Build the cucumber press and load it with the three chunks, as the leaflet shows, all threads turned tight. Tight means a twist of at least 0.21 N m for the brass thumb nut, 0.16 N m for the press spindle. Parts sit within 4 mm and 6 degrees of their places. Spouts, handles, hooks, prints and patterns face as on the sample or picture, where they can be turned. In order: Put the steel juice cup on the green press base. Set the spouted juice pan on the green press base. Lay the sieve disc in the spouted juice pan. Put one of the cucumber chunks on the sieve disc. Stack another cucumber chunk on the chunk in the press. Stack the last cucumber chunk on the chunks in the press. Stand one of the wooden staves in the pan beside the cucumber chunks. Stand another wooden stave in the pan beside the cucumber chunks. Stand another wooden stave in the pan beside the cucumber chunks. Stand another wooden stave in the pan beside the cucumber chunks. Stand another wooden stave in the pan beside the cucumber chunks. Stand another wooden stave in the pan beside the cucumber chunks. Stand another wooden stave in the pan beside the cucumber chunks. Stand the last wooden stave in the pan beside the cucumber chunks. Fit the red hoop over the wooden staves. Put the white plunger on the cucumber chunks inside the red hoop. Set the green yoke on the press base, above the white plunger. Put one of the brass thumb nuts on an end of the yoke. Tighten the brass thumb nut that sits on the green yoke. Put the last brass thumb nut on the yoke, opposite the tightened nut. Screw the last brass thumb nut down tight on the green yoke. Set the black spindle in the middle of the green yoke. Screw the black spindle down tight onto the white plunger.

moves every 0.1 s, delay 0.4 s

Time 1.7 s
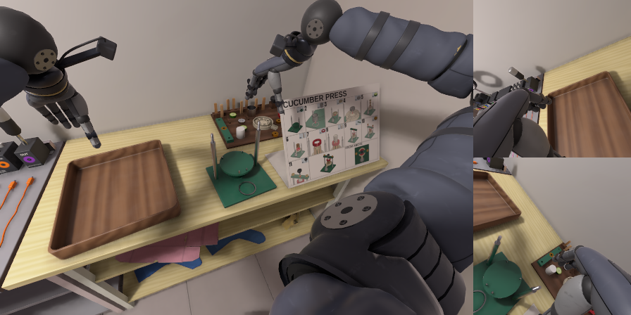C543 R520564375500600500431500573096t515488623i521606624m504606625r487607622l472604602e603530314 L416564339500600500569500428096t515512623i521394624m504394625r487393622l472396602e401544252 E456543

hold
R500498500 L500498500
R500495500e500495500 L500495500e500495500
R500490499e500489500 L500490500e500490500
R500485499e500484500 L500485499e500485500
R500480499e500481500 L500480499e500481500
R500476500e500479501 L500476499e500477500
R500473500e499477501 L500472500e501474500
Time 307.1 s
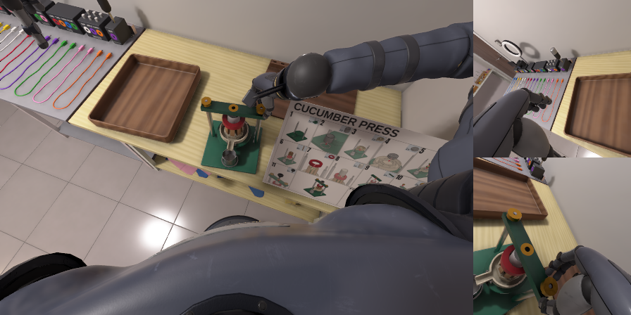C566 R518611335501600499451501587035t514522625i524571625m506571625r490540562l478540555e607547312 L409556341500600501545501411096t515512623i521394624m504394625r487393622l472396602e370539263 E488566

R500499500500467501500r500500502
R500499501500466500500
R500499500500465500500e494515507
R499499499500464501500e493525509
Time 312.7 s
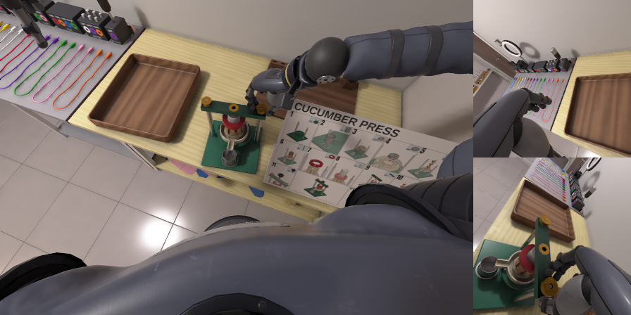C566 R518610334501600500413501549032t515523624i524570625m506570624r490541560l478540554e615541305 L409555341500600500545500411096t515512623i521394624m504394625r487393622l472396602e371539262 E488566

R499499500500464501500r500500502l501500501e491524510 Le500498500
R500500499500458500500l501500501
R501500499500449500500
R500500499500444500500l500499501
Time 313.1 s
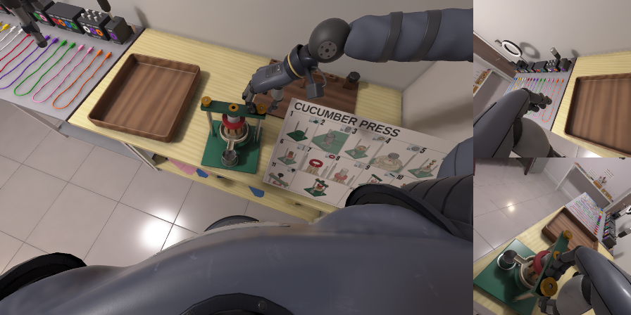C566 R518610335501600501400501501033t515523625i524571625m506571625r490540565l478540558e613542307 L409555341500600501545500411096t515512623i521394624m504394625r487393622l472396602e371539263 E488566

R500500499500443500500t500502500i500499500m500498500
R500500500500443500500t500506500i500491500m500490500e457502526
R501500500500443499500i500490500m500495500
R500500500500459499500t499500500i500495500m500494500
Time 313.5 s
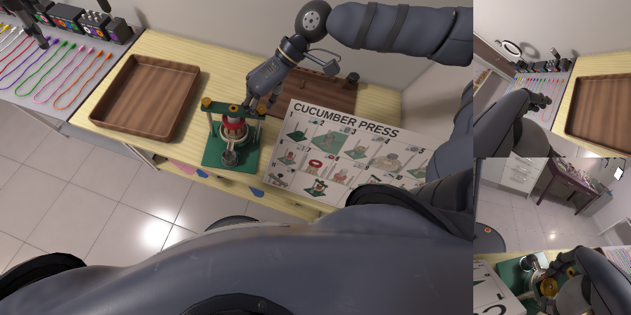C566 R518610334500600500423500437033t515523625i524571625m506571625r490540566l479539559e603550316 L409556341500600500545500411096t515512623i521394624m504394625r487393622l472396602e370539262 E488566

Rt500503499i500500499m500498499
R501500500t500513497i499497499m500495498r500500498l501501499
R502500500501502500500t501519495i499494498m500493497r500500497l501500497
R501500500t501514497i499495499m500495498r500500497l501500497
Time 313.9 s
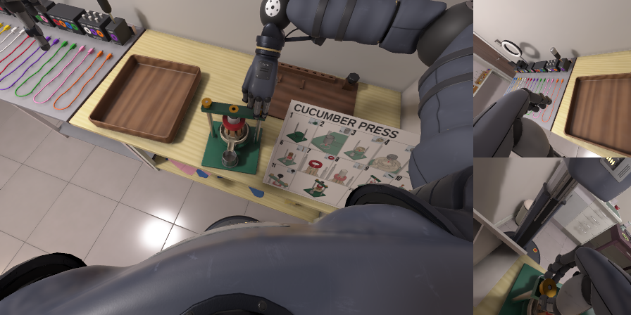C566 R518611334499600499486499401024t515525625i524564626m506564626r490540566l478539560e587552325 L409557341500600500545500411096t515512623i521394624m504394625r487393622l472396602e371539262 E488566

R500500500500502499500t502515496i499494498m500493497r500500497l501500497
R500500499500518499500t502516496r500500497e514498494
R500500499501540500500r500500497l500500498
R501500500501553500500r500500497l500500498e542498478
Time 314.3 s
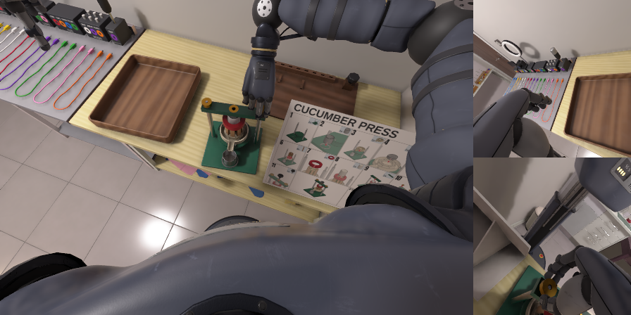C566 R518611334499600500487500401022t515527624i524563625m506564625r490540564l479539557e586552325 L409557341500600500545500411096t515512623i521394624m504394625r487393622l472396602e370539262 E488566

R501500500500556501500l500500498
R500500500500556501500t502517495m500492497r500501497l500501498
R500500500500556501500t503519494i499492498m500490496l500501498e536491472
R500500500500550500500t503521493i499491497m500489495
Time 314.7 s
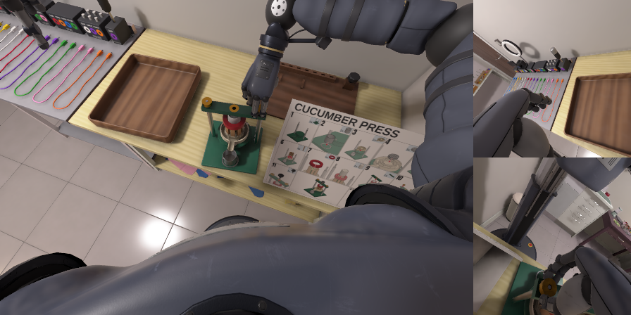C566 R518610334501600501443501418022t515527624i524563625m506564625r490540560l479539554e597550320 L409556341500600500545500411096t515512623i521394624m504394625r487393622l472396602e371539262 E488566

R500500500500543500500r500501499l500501499e520487482
R500500499500538500500
R500500499501536500500t504521494m499489496r500501499l500501499
R500500499501535500500e504492495
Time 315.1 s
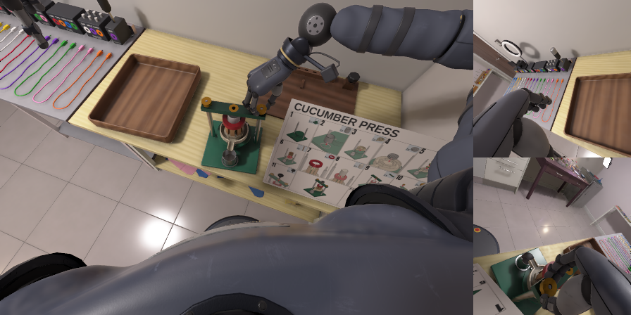C566 R518610335501600500402501482021t515528624i524564625m507564625r490541557l479540552e611547309 L409556341500600500545500411096t515512623i521394624m504394625r487393622l472396602e371539262 E488566

R500500499500535500500
R500500499500536500500r499502499
R500500500500539500500
R499500500501542500500
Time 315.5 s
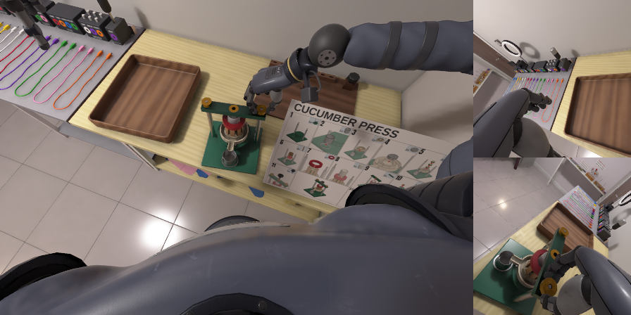C566 R518611335500600500406500535021t515528624i524563625m506564625r490542556l478542551e615544305 L409556341500600500545500411096t515512623i521394624m504394625r487393622l472396602e370539262 E488566

R499500500501547499500e474508525
R499500500500553499500
R500500501500557499500e450510536
R500500501501557499500 Le500501500
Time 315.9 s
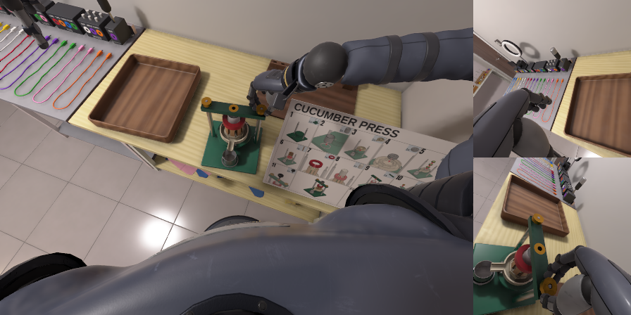C566 R518611335499600499440500580021t515528624i524564625m506564625r490543556l478542551e613547307 L409556341500600500545500411096t515512623i521394624m504394625r487393622l472396602e370539262 E488566

R500499500501543499500e457508524
R500499500501521499500
hold
hold
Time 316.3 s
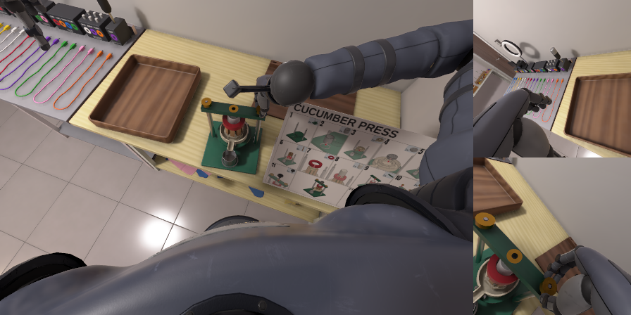C566 R518612335499600499504501600021t515528624i524564625m506564625r490543556l478542551e600550317 L409557341500600500545500411096t515512623i521394624m504394625r487393622l472396602e370540262 E488566

Rt504519494
R499499501500499499500t501510498i499495499m500495498
R499499501500498499500t499500500i500501500m500501500
R500500500500498500500t499499500i500502500m500502500
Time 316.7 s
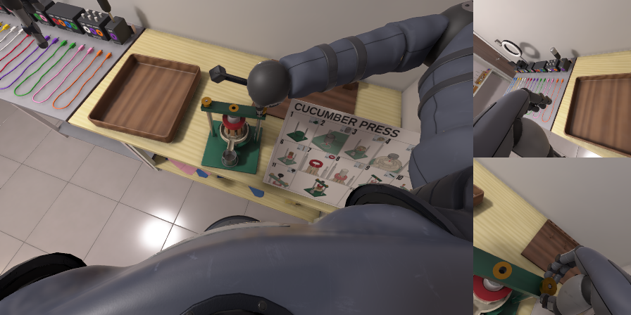C566 R518610335499600500532500595021t516528624i525564625m506564625r490543556l478542551e589551324 L409556341500600500545500411096t515512623i521394624m504394625r487393622l472396602e370539262 E488566

R500500500500494500500t500498500i500503500m500503500
R500500500500475500500t500497500i500504500m500503500
R500500500500455500500t500496500i500504500m500505500r500498502l500499502
R501500499500445500500r500499504l500499503e551488467
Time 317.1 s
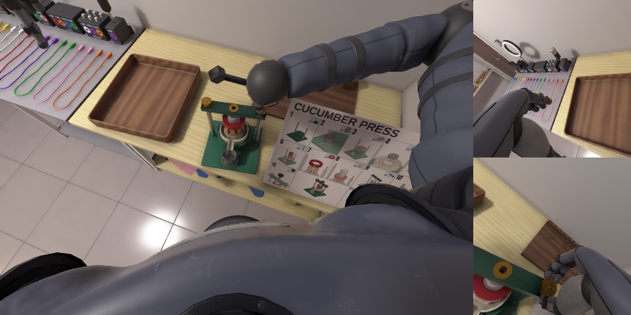C566 R518610335500600500531500595024t515526625i525564625m506565625r490543556l478542551e589551324 L409556341500600500545500411096t515512623i521394624m504394625r487393622l472396602e371539262 E488566

R501500498500444500500t500499500i499502501r500498507l501498506
R500499499500448500500l500500504e535486470 Le500500500
R499499500500453501500r500500504l500500502
R499499500500458501500r500500502l500500502e514486485
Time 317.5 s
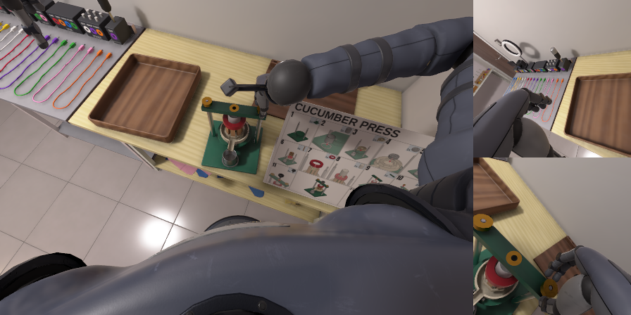C566 R518611335501600500477500597033t515522625i525569625m506570625r490542558l478541552e604548315 L409556341500600500545500411096t515512623i521394624m504394625r487393622l472396602e371539262 E488566

R500500500500462501500r500500502
R500499500500465501500
R501499500500467501500r500500502l501500501
R500500500500466500500r500499501l501500501
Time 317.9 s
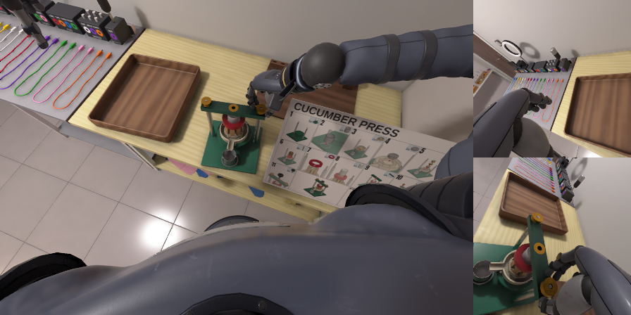C566 R518610335501600500420501560034t515522625i524571626m506571625r490541564l478540557e614543306 L409556341500600500545500411096t515512623i521394624m504394625r487393622l472396602e371539262 E488566

R499500500500465500500e492515509
R499500499500464500500l500499501e491525510 Le500499500
R501501499500458500500
R501500499500449500500
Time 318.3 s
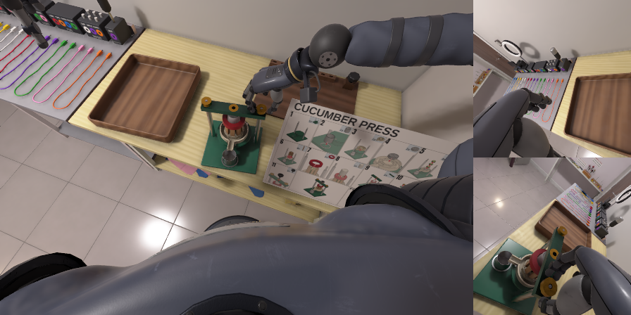C566 R518610335500600500402500521034t515522625i524571626m506571625r490541566l478540558e614540306 L409556341500600500545500411096t515512623i521394624m504394625r487393622l472396602e370539262 E488566

R500499500500444500500
R499500500500443500500t500503500i500497500m501498500
R500500499500442500500t500507500i500493500m501490500e457502526
R501500499500443499500m500489500
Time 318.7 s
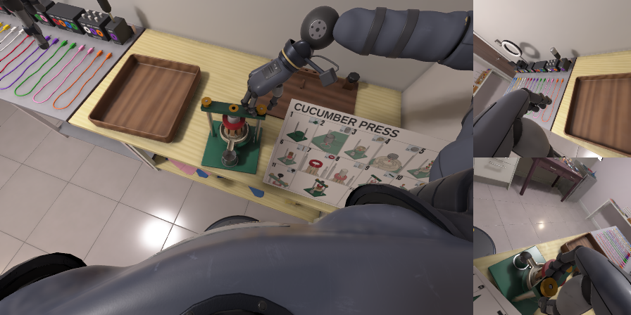C566 R518611335501600501407501464034t515522625i524571626m506571625r490540566l478539559e610548310 L409556341500600500545500411096t515512623i521394624m504394625r487393622l472396602e370539262 E488566

R501500500500460499500t500501500i500493500m500494500
R500500500500483499500t500505499i500498499m500499499
Rt499514496i499495498m500497498r500501498l501501499
R501500500501501499500t500520494i499493497m499494497r500500497l501501497
